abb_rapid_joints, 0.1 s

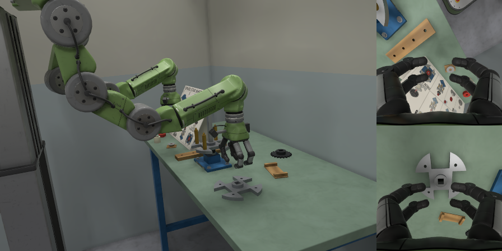R joints -3 6 34 66 129 136 39, 540 -176 94, 0 0 -100, -4 100 0, 44, tips 18 -31 132, 18 29 130, -18 29 131, -18 -29 130. L joints 15 -20 73 56 55 -140 4, 468 300 149, 0 -1 -100, -81 58 0, 42, tips 19 29 130, 18 -29 130, -18 -29 131, -18 29 131. Torso joints 779. Base. Camera 94 -1032 485, 31 92 -25, 94 -34 -8
T_ROB_R: MoveAbsJ [-2.7,6.4,33.9,66.3,128.9,135.8,39.1], vmax, fine, tool0;
T_ROB_R: g_MoveTo 43.8;
T_ROB_R: Set_thumb [18.3,-31.2,131.7];
T_ROB_R: Set_index [18.4,28.6,130.2];
T_ROB_R: Set_middle [-18.4,28.5,130.5];
T_ROB_R: Set_ring [-18.4,-28.6,130.3];
T_ROB_L: MoveAbsJ [15.1,-20.3,73.5,56.0,54.7,-140.5,3.9], vmax, fine, tool0;
T_ROB_L: g_MoveTo 42.4;
T_ROB_L: Set_thumb [18.7,29.5,130.5];
T_ROB_L: Set_index [18.4,-28.9,130.5];
T_ROB_L: Set_middle [-18.4,-29.0,130.5];
T_ROB_L: Set_ring [-18.4,28.7,130.7];
Set_torso [779.3];
Set_base [0.0,0.0,0.0];

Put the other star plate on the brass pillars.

T_ROB_R: MoveAbsJ [-3.2,7.7,30.8,66.3,132.0,131.7,42.3], vmax, fine, tool0;
T_ROB_R: g_MoveTo 33.4;
T_ROB_R: Set_thumb [18.3,-28.0,130.6];
T_ROB_R: Set_index [18.4,23.8,128.5];
T_ROB_R: Set_middle [-18.4,24.0,128.7];
T_ROB_R: Set_ring [-18.4,-24.1,128.8];
T_ROB_L: MoveAbsJ [14.9,-20.4,73.4,56.3,54.3,-140.3,3.9], vmax, fine, tool0;
T_ROB_L: g_MoveTo 42.5;
T_ROB_L: Set_index [18.4,-28.6,130.5];
T_ROB_L: Set_middle [-18.4,-29.4,130.4];
T_ROB_L: Set_ring [-18.4,28.8,130.6];
Set_base [-0.1,-0.1,0.0];
